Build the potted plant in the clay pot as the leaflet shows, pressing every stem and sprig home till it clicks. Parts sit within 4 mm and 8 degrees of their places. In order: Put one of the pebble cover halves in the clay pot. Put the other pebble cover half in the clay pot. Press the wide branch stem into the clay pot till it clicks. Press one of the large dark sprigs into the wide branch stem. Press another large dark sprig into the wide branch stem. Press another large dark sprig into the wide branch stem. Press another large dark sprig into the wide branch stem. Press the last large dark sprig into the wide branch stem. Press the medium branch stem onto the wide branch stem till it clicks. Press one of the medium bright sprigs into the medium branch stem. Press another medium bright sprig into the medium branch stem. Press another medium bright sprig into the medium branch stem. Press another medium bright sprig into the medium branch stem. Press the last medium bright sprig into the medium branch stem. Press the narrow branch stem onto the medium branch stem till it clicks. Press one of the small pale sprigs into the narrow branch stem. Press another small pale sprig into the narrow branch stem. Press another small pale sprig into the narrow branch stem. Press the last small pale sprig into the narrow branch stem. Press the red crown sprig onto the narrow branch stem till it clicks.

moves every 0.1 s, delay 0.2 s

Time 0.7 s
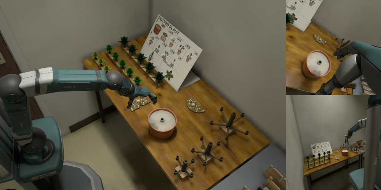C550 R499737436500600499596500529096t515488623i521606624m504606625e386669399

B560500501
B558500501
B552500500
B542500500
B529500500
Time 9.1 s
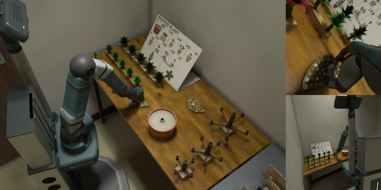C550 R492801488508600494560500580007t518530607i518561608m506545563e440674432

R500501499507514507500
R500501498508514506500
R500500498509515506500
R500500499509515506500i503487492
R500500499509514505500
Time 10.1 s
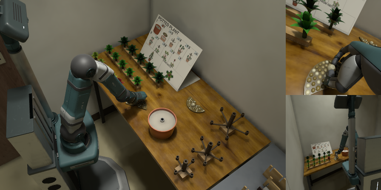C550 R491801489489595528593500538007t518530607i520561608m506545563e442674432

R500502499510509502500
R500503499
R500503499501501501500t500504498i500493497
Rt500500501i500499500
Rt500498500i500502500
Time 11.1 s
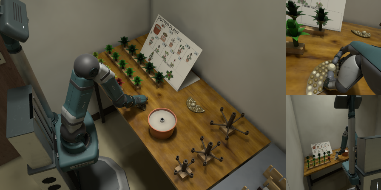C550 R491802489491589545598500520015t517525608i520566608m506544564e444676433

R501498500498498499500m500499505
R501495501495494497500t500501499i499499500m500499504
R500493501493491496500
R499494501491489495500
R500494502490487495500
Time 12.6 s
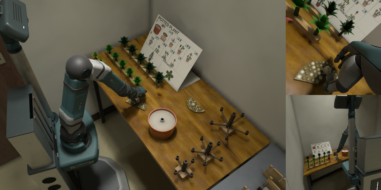C550 R491797488499600503573499568021t517522606i517572607m506543574e438672429

R500500500
hold
R500504501t500501500i500499500
R499510502t500504499i500496499m500500499
R499514502t500501500i500499500m500500501
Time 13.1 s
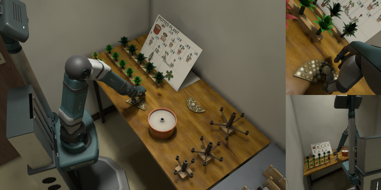C550 R491796488500600500570500571021t517522606i517572607m506543574e437672428

R500514501
R500509500
hold
hold
R500500500t501504500i501495500
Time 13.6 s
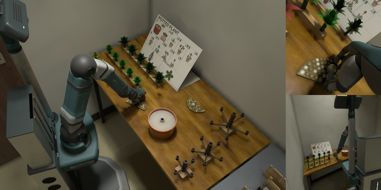C550 R491802489500600500570500571018t517523606i517570607m506543574e441674433

hold
hold
Rt500503500i500495500
hold
Rt500502500i500496500
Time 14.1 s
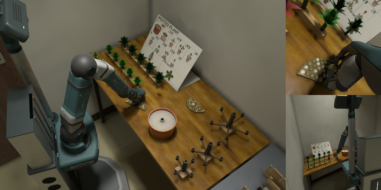C550 R491802489500600500570500571013t517527606i518566607m506543574e441675433

Rt500497500i501495500
Rt500499500i500499500
Rt500503499i500497499m500500499
Rt501508498i501495497m500500497
Rt501510496i502492495
Rm500500497
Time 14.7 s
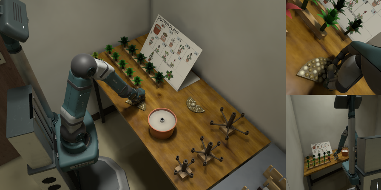C550 R491802489500600500570500571010t517527606i518561608m506543574e441675433

Rt501510496i502489495m500500497
Rm500500497
Rt500509496m500500497
R500499500m500500497
R500489500
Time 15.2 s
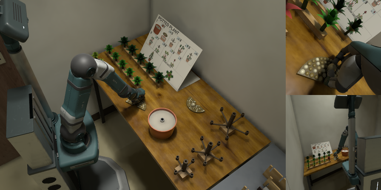C550 R491802489500600500570500571007t518530607i519561608m507543569e441674433

R501476499m500500497
R503465496500501500500
R507458493500502500500
R513456487500505500500m500501498
R518459481500507500500
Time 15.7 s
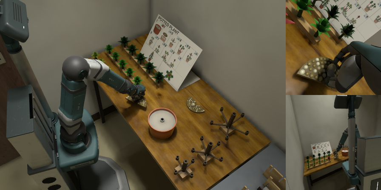C550 R492791488500600500571500570007t518531607i519561608m507543565e435671426

R524464475499508500500
R528470471499509500500
R531476467499511500500
R534482464499511500500
R536488462499511499500
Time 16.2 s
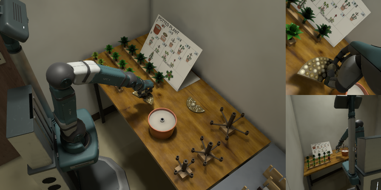C550 R503771476500600500581500559007t518531607i519561608m507544563e424668414

R536494461499511499500
R535500463499511500500
R532505465499510500500
R528510469499508499500
R523512474499506499500
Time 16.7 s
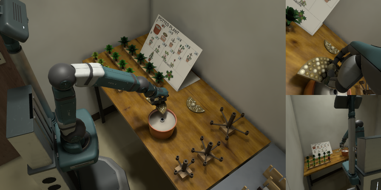C550 R521767458500600498591501541007t518531607i519561608m507544563e426668413

R518512479499505500500
R513511484500504500500
R508506491
hold
hold
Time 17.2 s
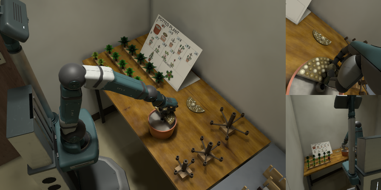C550 R531773448500600498595501532007t518531607i519561608m507544563e435670415

hold
R500500499500500500500
hold
R500502499
R500505499500501499500
R500508499501501499500
R500510499
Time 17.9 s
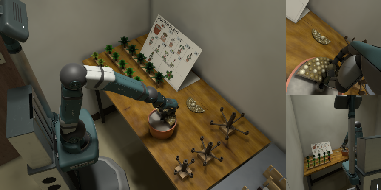C550 R531774447500600498595500532007t518531607i519561608m507544563e436670415

R500511500
R500510500
R500509500
R500508499
R500505499
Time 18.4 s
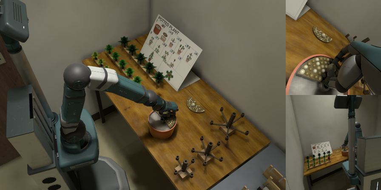C550 R531779447501600498595499531007t518531607i519561608m507544563e439671416

hold
R500501500
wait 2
Rt500504498i500494497
Rt501500500i500499500
Rt500498500i500502500
Rt500495501i500504500
R500501500t499493500i499508499m500499503
Rt499494500m500500506
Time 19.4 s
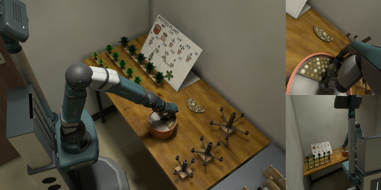C550 R531781447501600498595499531008t518530607i518562609m507544563e440671416

Rt499499499i499503499m500500506
Rm500500506
Ri500499500m500500505
Rm500500504
hold
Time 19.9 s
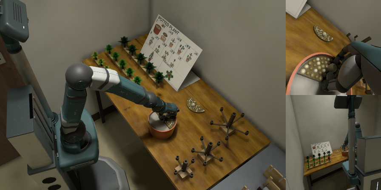C550 R531781447501600498595499531017t517524606i517569607m507544570e440671416

hold
R500487500t500498500i499502500
R501474501
R506472505500499500500i500502500
R513479510
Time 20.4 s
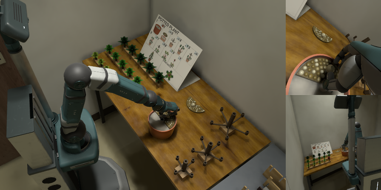C550 R531777447501600498595499531018t517524606i517570608m507544574e439671416

R521491517500498500500
R527500524500497500500
R533510529500497500500
R537518531501497500500
R537523532501498500500
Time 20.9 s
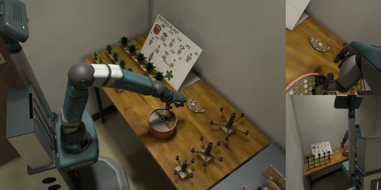C550 R542771455501600498594500535019t517523606i517571608m507544574e442672417

R536526531501498500500
R534528530501498499500
R532528528501498499500
R527525524
R523522520501499500500
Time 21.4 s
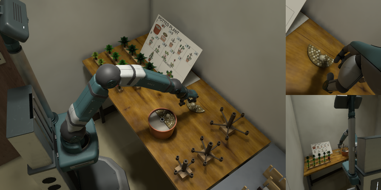C550 R561784472500600499592501539019t517523606i517571608m507544574e464684428

R518518516
R513513512
R507507506
hold
R500500500
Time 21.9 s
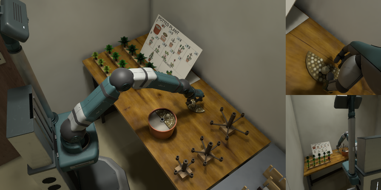C550 R571794481499600500592501540019t517523606i517571608m507544574e477696435

hold
R500501500
R500506500
R501512501
R501514501
R500513500
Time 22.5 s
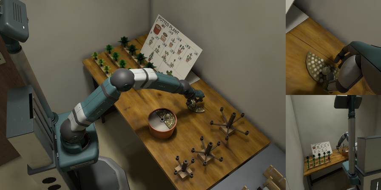C550 R571796481500600500592500540019t517523606i517571608m507544574e477697435

R500512500
R500510500
R500505500
hold
hold
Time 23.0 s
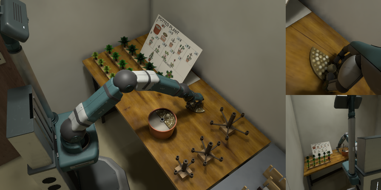C550 R572802481499600500592500540019t517523606i517571608m507544574e480700437

Rt501505500i501495500
hold
Ri500495500
Ri500495500
Rt500501500i500495500
Rt500502500i501495500
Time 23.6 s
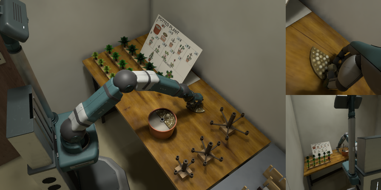C550 R572802481500600500592500540013t517527606i518566608m507544574e480700437

Rt500498500i501495500
Rt500500499i500499499
Rt500505498i500496497m500500498
Rt501510497i501493496m500500497
Rt501510497i502492496m500500497
Rt501510496i502490495m500500497
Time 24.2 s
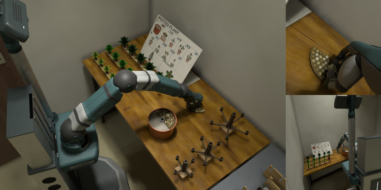C550 R572802481500600500592500540009t517528606i518561607m507544573e480700437

Rm500500497
Rm500500497
Ri502489495m500500497
R500494500
R499483499m500500497
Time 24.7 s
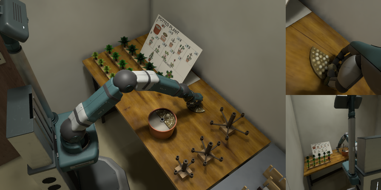C550 R572802481500600500592500540007t518530607i518561608m507544568e480700437

R494471495
R487464489
R480461484499500499500m500501498
R474463480
R470465477498499500500
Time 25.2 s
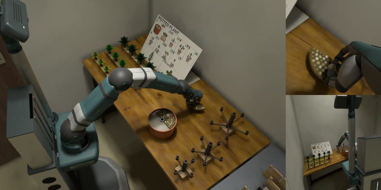C550 R569791479500600500592500540007t518531607i519561609m507544565e474693434

R469468476
R467471475498500501500
R466473473498500501500
R465476472497499500500
R463479471497499500500
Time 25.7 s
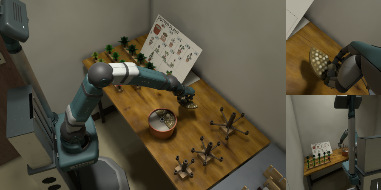C550 R553773467501600497591500541007t518531607i519561609m507545563e456678424

R462482470497500500500
R462487469497500501500
R463494470497501501500
R464501471
R468508474498501500500
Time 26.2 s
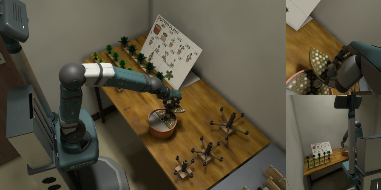C550 R533763451502600493591501541007t518531607i519561609m507545563e433669414

R475515480498501501500
R483518485499502501500
R489517489
R493512493
hold
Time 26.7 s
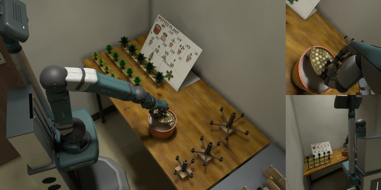C550 R518768439502599490592502539007t518531607i519561609m507545563e419668410

R500501499
hold
hold
R500502499500501499500
R499506499501501499500
R499508499
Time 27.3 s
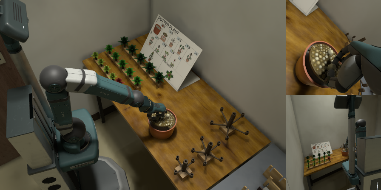C550 R516771437502599490592502538007t518531607i519561609m507545563e420668410

R500509500
R500509500
R500509500
R500508500
R500507500500500499500
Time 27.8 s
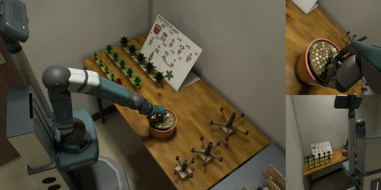C550 R516776437503600490593501537007t518531607i519561609m507545563e422668410

hold
hold
hold
R500502500t501506497i501491495
R500504499t501505498i500493496
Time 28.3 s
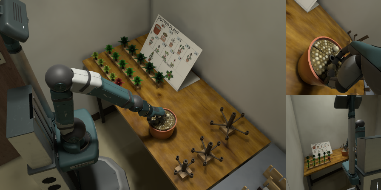C550 R516779437503599491593500538007t518531607i519561609m507545563e424668411

R501505499500501500500t501503498i500494497
R501504499i501495497
R500503499t500502499
Rt500501499i501496498m500500501
Rm500500502
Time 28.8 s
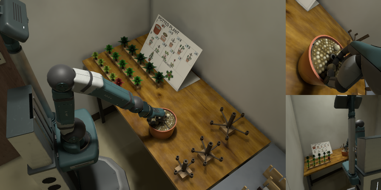C550 R516781437503600491593500537008t519531607i518561608m507545563e426668411

Rm500499503
Ri500497499
Rt499500500i500499500m500500499
Rt500499500i500501500m500501498
Rt500496500i500503500
Rt500494502i500505500
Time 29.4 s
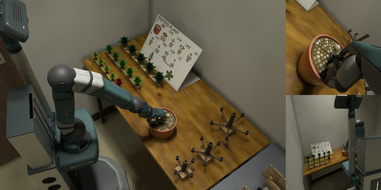C550 R516781437503600491593500537008t518530607i518562608m507544565e426668411

Rt499494500i499506499m500499504
Rt499498499m500500506
Rt499500499i499502500m500500506
Rm500500506
Ri500499500m500499504
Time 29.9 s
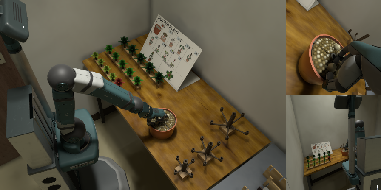C550 R516781436503600491593500537017t518524606i517569607m507544568e426668411

Rm500499503
hold
hold
R500498500
R500493500e501493500
R500486500e502485500
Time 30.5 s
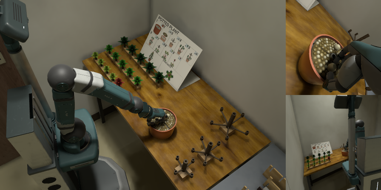C550 R516781437503600491593500537016t517525607i517568608m507543574e426668411

R501480500e501480500
R500475500e497479499
R500473500e496479499
R500477500e498479500
R500480500e501480500
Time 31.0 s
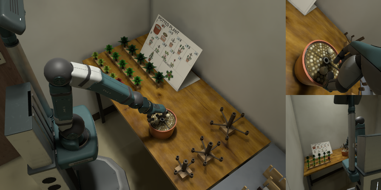C550 R516771437503600491593500537016t517525607i517568608m507543574e425661411

R500481500e501479500
R500479500e500479500
R500479500e500479500
R500479500e500479500
R500480500e501479500
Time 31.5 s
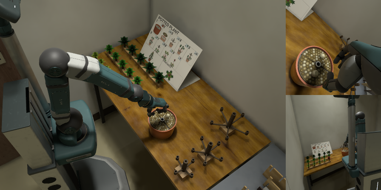C550 R516759437503600491593500537016t517525607i517568608m507543574e425649411

R500482500e502479501
R500487500e506481501
R500494500
hold
hold
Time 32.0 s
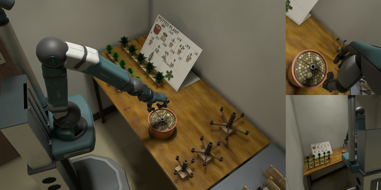C550 R516750437503600491593500537016t517525607i517568608m507543574e426638411

hold
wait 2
Rt500499503i500503505m499500503
Rt500490512i500514514m499503520
Rt501476517i502527517m498524542
Rt498468512i504530510m500547544
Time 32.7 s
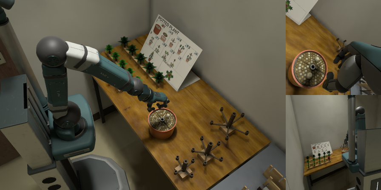C550 R516750437503600491593500537017t517524607i517569609m506543575e426637411

Rt499475505i506521502m501551529
Rt498487500i505509499m502538509
Rt499494499i503503499m501522501
hold
hold
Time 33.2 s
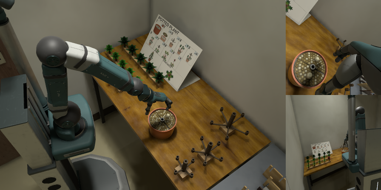C550 R516750437503600491593500537095t516490624i522605625m506596626e426637411

R513499501500501500500t500504501i500494501m500495500
R527498501500502500500t500512501i500484501m500488500
R539499501500502500500t500513501i500485501m500488500
R545499502500503500500t499513500i500488500m500488500
R550499502501503500500t499512500i500488500m500488500
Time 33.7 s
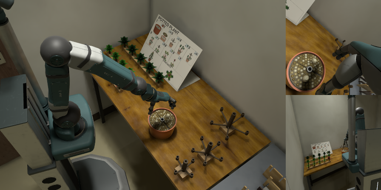C550 R522750437503600491593500536091t516493624i523598625m506600625e431638412

R552500501501503500500t500513500i500488500m500488500
R553500501501503499500t500513500i500488500m500488500
R553500502501503499500t500511500i500495500m500488500
R553501502501503499500t500508500i500495500m500495500
R553502501501503499500t500502500m500495500
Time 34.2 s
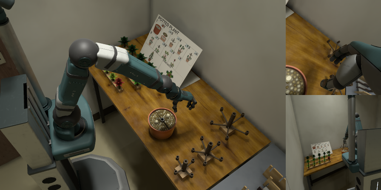C550 R549749438502600492595501530051t515513624i523577625m506581625e452644416

R553502501501503499500t500498500i501500500m500499500
R553503502501503499500t500502500i500499500m500497500
R553504502501502499500t500502500i500499500m500499500
R553505501501502499500t500504500i500498500m500498500
R551506501501502499500t500501500m501500500
